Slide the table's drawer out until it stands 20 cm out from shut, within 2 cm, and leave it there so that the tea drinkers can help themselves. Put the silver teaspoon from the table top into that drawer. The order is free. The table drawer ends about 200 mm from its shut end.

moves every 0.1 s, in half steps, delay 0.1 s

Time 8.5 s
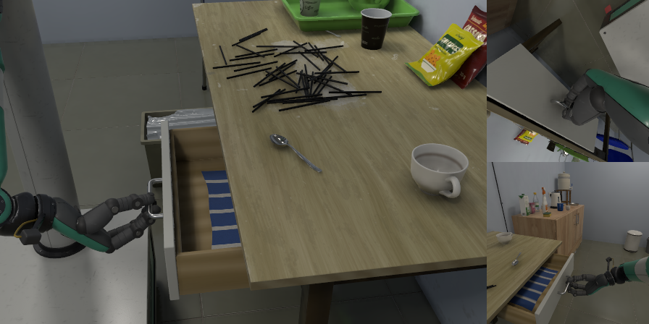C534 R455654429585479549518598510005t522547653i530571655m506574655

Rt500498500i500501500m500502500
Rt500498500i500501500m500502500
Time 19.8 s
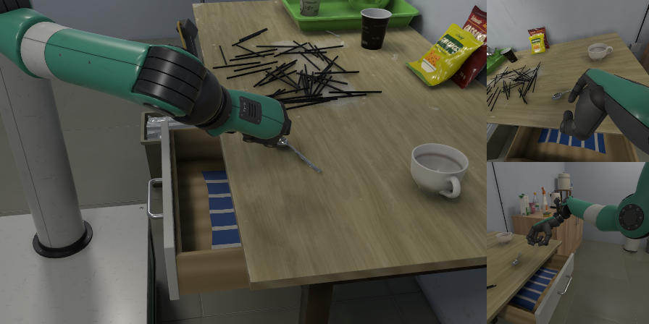C534 R503617432484575564599515507011t524536633i526580635m509554593

R575512525463468476500
R565516522465470478500
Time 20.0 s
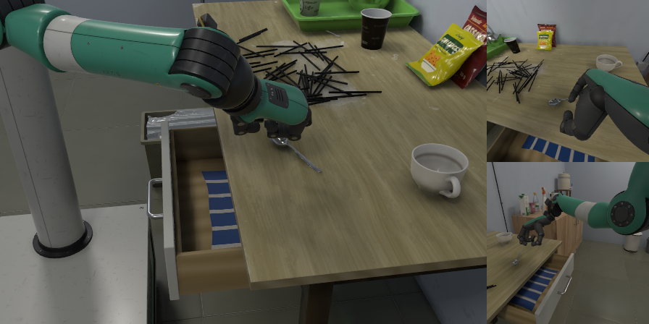C534 R511618435484585550598508518012t524536633i526581635m509554593

R551520519467472478500
R535522514471476482500
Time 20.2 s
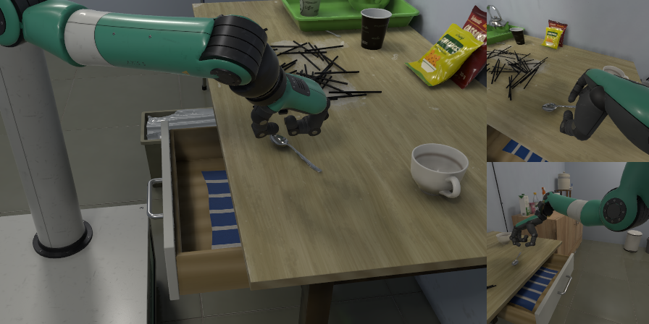C534 R519620437486592536596503529012t524536633i526581635m509554593

R525520510477482485500
R516516505485486489500
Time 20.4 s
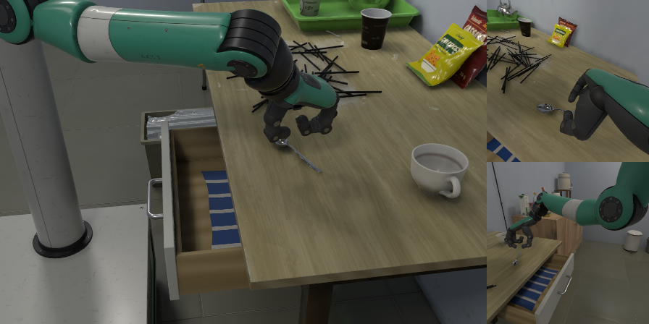C534 R523622438490596524592500539012t524536633i526581635m509554593

R508514502488490493500
hold
